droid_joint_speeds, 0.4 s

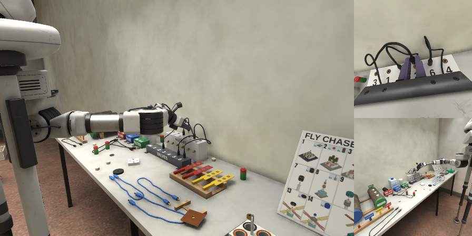R joints 56 88 -95 96 33 -61 75, 942 -131 165, 80 -25 -55, -30 -96 1, 13. Torso joints 616. Base. Camera -111 -803 504, 80 56 -22, 57 -82 -4

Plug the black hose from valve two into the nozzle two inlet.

[-0.02, -0.06, -0.06, 0.00, -0.16, 0.03, 0.10, 1.00, -0.004, 0.000, 0.000, 0.000]
